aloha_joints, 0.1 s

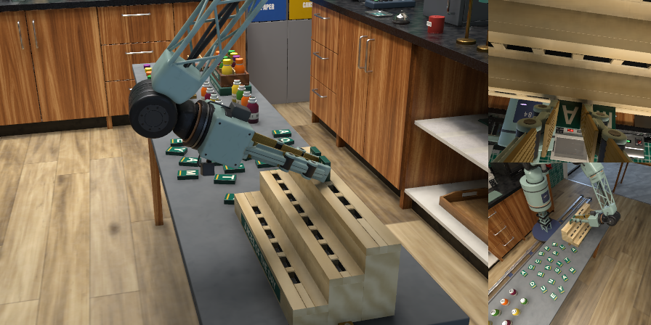R joints 11 68 72 -10 103 -7, 660 -185 167, -90 0 -43, 0 -100 0, 35. Torso joints 226. Camera 1034 858 642, -20 -90 -39, -97 23 -2
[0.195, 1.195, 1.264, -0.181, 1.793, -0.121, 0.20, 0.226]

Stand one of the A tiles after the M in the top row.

[0.195, 1.195, 1.264, -0.181, 1.792, -0.122, 0.28, 0.226]
